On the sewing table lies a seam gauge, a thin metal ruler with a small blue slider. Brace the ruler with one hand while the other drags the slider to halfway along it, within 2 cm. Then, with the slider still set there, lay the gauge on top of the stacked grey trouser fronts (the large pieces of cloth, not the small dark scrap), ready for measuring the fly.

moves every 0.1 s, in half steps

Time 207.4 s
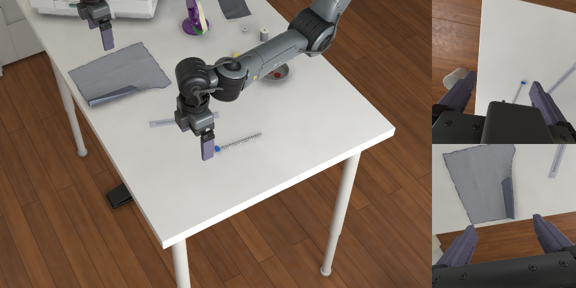C550 R416784588500600500549500413094e488739642 L484789495500600500451500587094e554747547

hold
B499501505
B498504517
B495507533
B493510548
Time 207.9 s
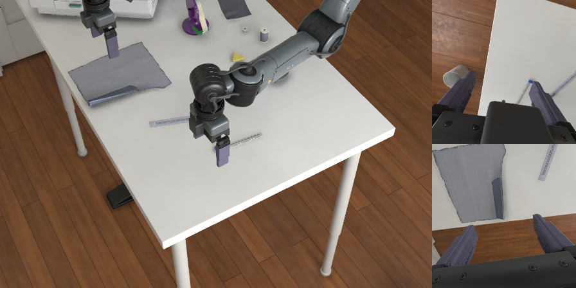C550 R421784576500600500555500417094e489739637 L495789488500600500445500583094e560747545

B491512559
B490513565
B489514567
B490513564
B491512557
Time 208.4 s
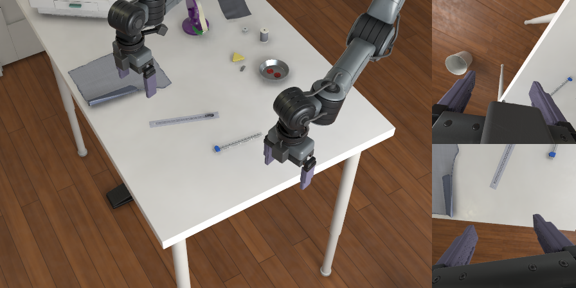C550 R447784538500600500574500433094e497739614 L540789470500600500426500567094e588748541

B493509546
B495506532
B498503516
hold
hold
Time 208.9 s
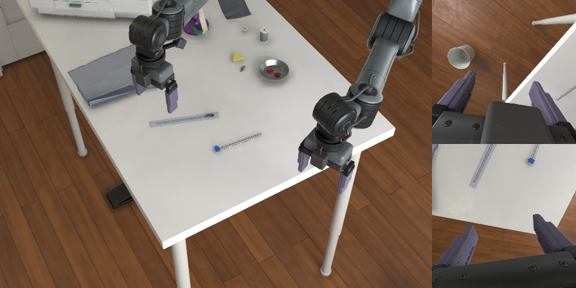C550 R458784527500600500579500439094e503739604 L556789467500600500421500561094e601748542

hold
hold
hold
hold
R511508501500482500460 L491506518498504504460
R523518502500462500460 L482512538496508509460
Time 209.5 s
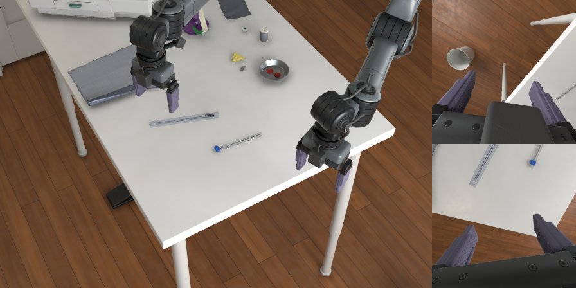C550 R459785527500600500584500446094e503739605 L554790470498600499422499563094e601748543

R535528505500444500460 L473522562493510514460
R542534504500430500500 L468526573491512518500
R547538502500422500500 L464530580491514520460
R547540502500422500500 L462530581488516521460
R545540503500422500460 L462530581488516521460
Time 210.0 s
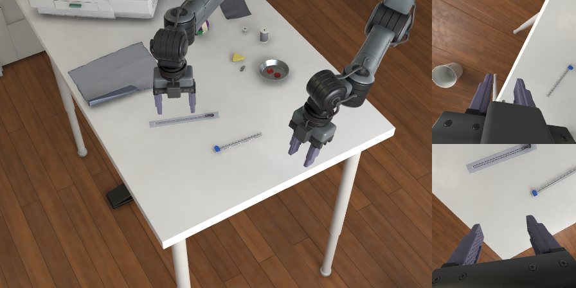C550 R471795528500600500599500512065e509744608 L545797490480598491432493573031e605757564

R544540505500420500467 L463530580489514519462
R545542503500420500500 L463530578487514518500
R543542503501422498500 L465532579486514520500
R541544502501422498500 L464534580486514520500
R539546501500420500500 L463536580485514517500
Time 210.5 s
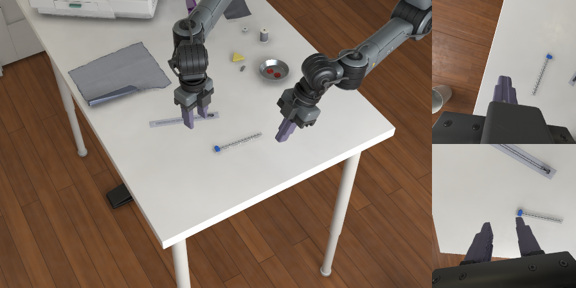C550 R483807528500600500563500578040e511746611 L535806513461591483444492582000e624761576

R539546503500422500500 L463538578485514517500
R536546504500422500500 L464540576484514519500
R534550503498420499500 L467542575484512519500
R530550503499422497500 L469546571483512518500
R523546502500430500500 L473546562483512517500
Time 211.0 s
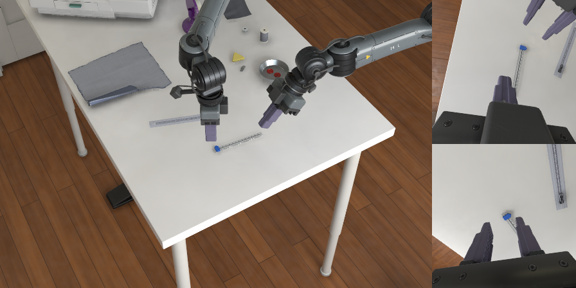C550 R491819529500600500500500600040e507745611 L526816532446581477454495589000e642760570

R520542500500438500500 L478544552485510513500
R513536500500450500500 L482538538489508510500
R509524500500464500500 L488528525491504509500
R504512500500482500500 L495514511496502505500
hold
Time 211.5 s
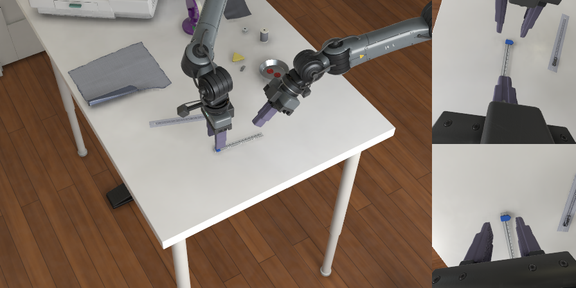C550 R495828530499600500460499591040e503742608 L522825541438573473460500592000e643760571

hold
hold
hold
R520506494498508499500 L521502483500508500500
R538514489499516497500 L541508469500514500500
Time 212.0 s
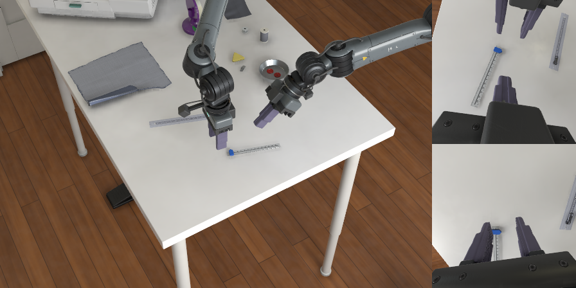C550 R497828529500600500464500593040e504742608 L525825539436573475463500593000e644760570

R545528488499522497500 L550526464500520500500
R530540492500524500500 L540540472500524500500
R516540499500518500500 L524542482500518500500
R508530497500510500500 L513538491500510500500
R499524502 L503530499
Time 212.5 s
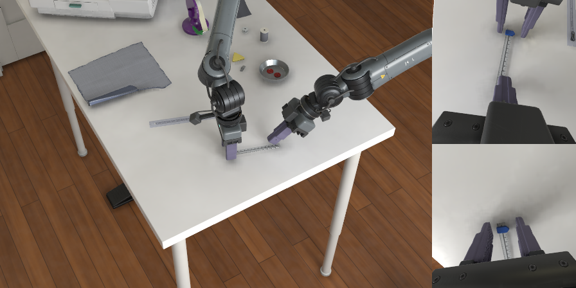C550 R503838527501600500479500598040e509741604 L533835533434573485478500597000e649757562

R500516500 L501520498500502500500
R500508500 L500512500
hold
hold
R500504500498500499460
hold
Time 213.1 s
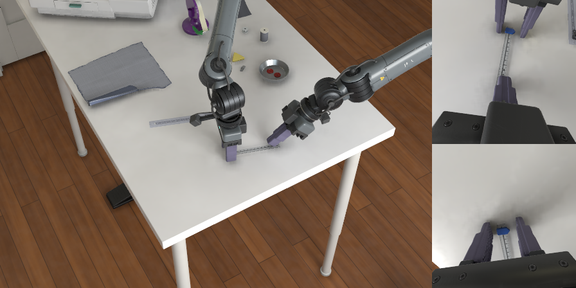C550 R503839527500600500479500598040e509740603 L532836533433573485478500598000e649758562

hold
hold
hold
hold
hold
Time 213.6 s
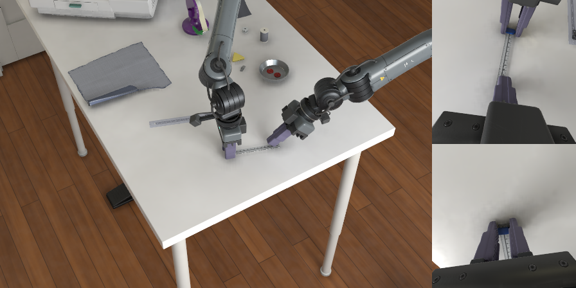C550 R503839527501600500479500598020e509740603 L532836533433572485478500598000e649758562

hold
R504504502
R514504504
R527504508
R539504512
R545504512
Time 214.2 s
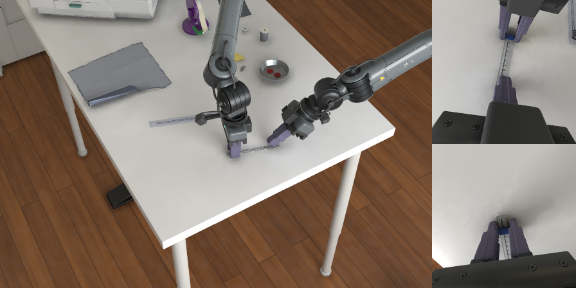C550 R508839528500600499479501598020e511743606 L532836533433573485478500598000e649758562

R547504513
R545504512
R539504512
R532504511
R518504509
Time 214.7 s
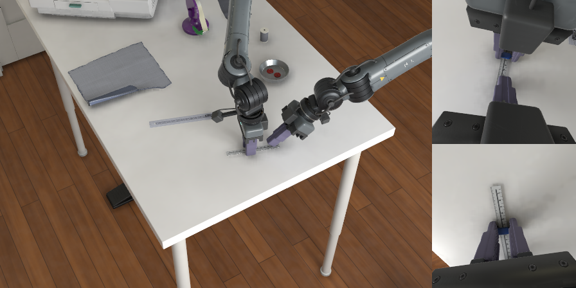C550 R518839530500600499479501598020e515747610 L532836533433572485478500598000e649758562

hold
hold
R502504505500500500510
R502504505500500500509
R502504505
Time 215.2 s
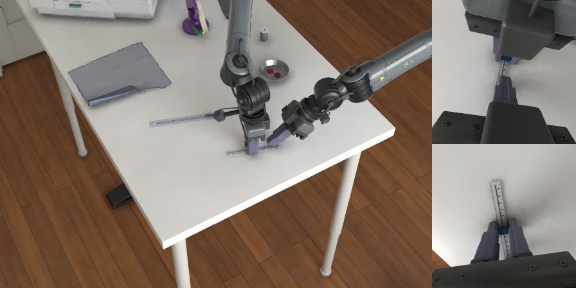C550 R519839530500600499480501598020e515747610 L532836533433572485478500598000e649758562

R502504505503498499500
hold
hold
R498502504
R479498497
R461494488
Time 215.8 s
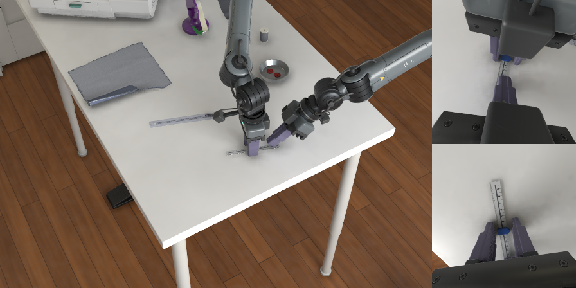C550 R518839530500600500479500598029e515746609 L532836533433572485478500598000e648758562

R466498488
R489506495
hold
hold
R502504501498500499493
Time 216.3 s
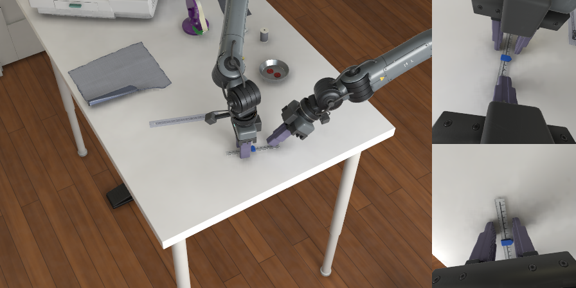C550 R513839529500600500479500598030e513744607 L532836533433572485478500598000e649758562

hold
hold
R502504501500500500500
R503504499498500499493
hold
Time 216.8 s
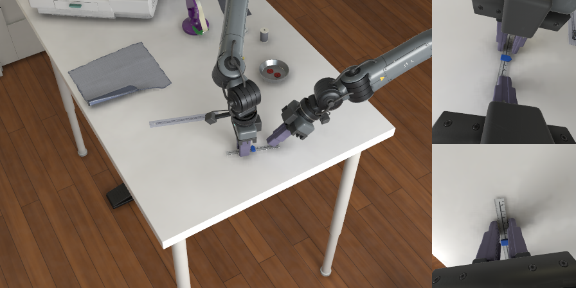C550 R513839529500600500479500598017e513744607 L532836533433572485478500598000e649758562

R501504498498500499493
hold
R501504503500498500495
hold
R500504504500498500495 L506504501
L517478497
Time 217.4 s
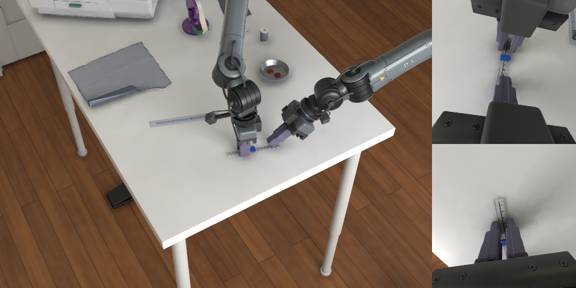C550 R513839528500600499479501598013e513745607 L533835533433573485478500598000e649758562

R500500504 L527448490
R496486509 L531430477500500500500
R482466514e494518531 L530430465
R460456530e489524546 L525442465499500502500
R438458546501498498500e482524553 L517460473
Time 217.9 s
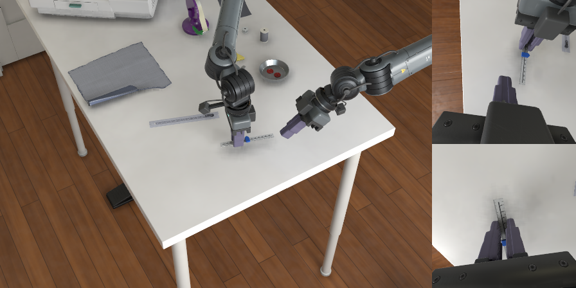C550 R507831533500600499478501598013e511748614 L541818526433572485478501598000e660753558

R426466558503496499500e480522552 L508482488
R421472560502492501500
R420478562500492500500 L500500500
R417484563500492500500
R417488563502490501500
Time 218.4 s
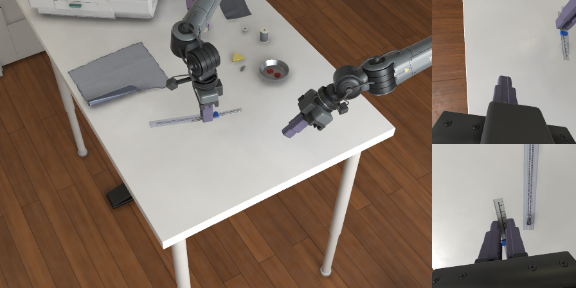C550 R486825550501600499471501596013e506753627 L541817525433572485478500598000e661752556

R420492562502490501500
R420494562500492500500
R418494561500492500500e479500530
R418496561500492500500e494504528
R422500563500492500500e489502528
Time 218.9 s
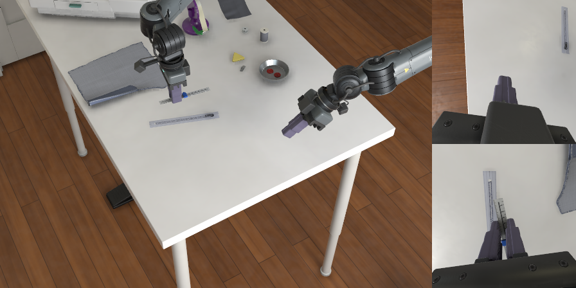C550 R465823565501600499464501593013e500753635 L541817525433572485478500598000e661752557

R419502564502492501500e470494530
R417504563502492501500e457486531
R418506561500492500500e453482533
R418508561500490500500e453480535
R417508563500490500500
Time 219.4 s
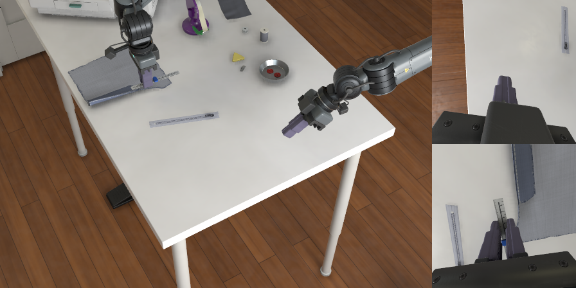C550 R441825584501600500456500590013e489749644 L541817525433572485478500598000e661752557

R420512562500492500500
R420516562500494500500
R421520560499494502500
R425526555499496502500
R434532551
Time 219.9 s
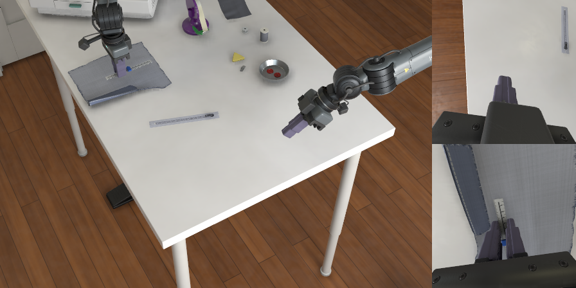C550 R420830601501600500451501587013e476741650 L541817525433572485478500598000e661752557

R451534539
R468532527
R483528512
R491522505
R497512501
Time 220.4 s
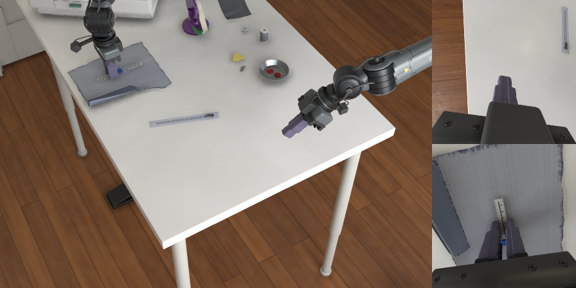C550 R413838606501600500451501587013e471736646 L541817525433572485478500598000e661752557

hold
hold
hold
R500500500500500500527 L500500500500500500540
hold
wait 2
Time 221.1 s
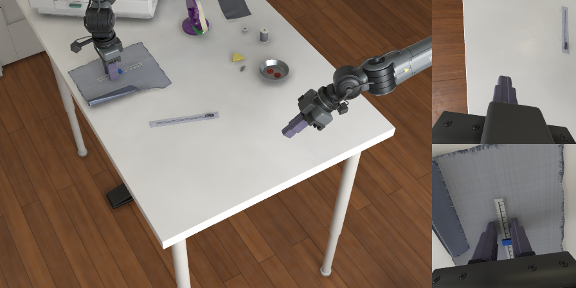C550 R413838606500600500451500587032e471736646 L541817525433572485478500598000e661752557

hold
hold
hold
hold
R503486499
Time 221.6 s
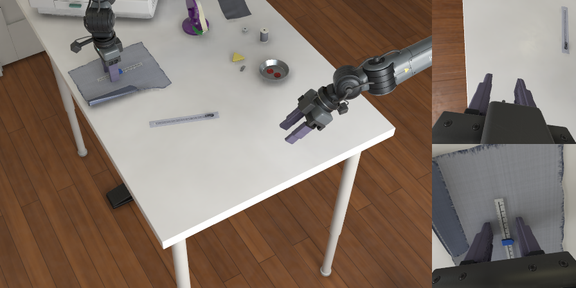C550 R413838606500600500451500587040e471736646 L541817525433572485478500598040e661752557

R504458500e506512525
R508432502e510514536
R516412503e510512536
R518418504e507508523
R516444503e505506509
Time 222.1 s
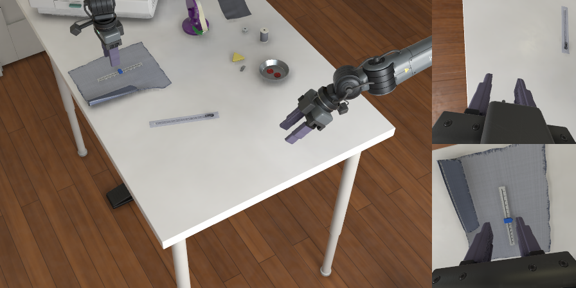C550 R416820606500600500451500587040e474739654 L541817525433572485478500598040e661752557

R517466501e505506498
R515470496e525522479
R511476501e539530465
R509492504e526520477
Re508506493
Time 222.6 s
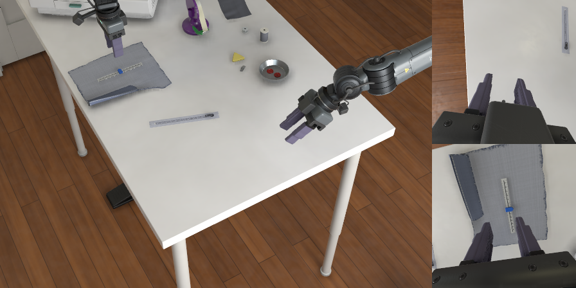C550 R420813607500600499451501587040e480744650 L541817525433572485478500598040e661752557

hold
hold
hold
hold
hold
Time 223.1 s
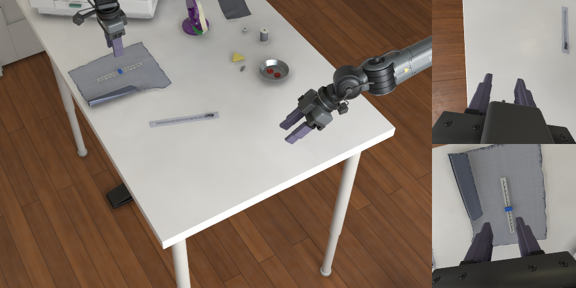C550 R420813607500600500451500587040e480744650 L541817525433572485478500598040e661752557

hold
hold
hold
hold
hold
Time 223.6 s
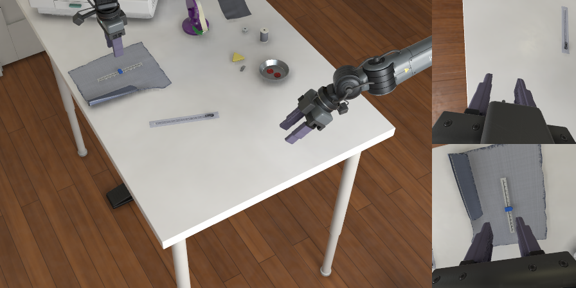C550 R420813607500600500451500587040e480744650 L541817525433572485478500598040e661752557

done
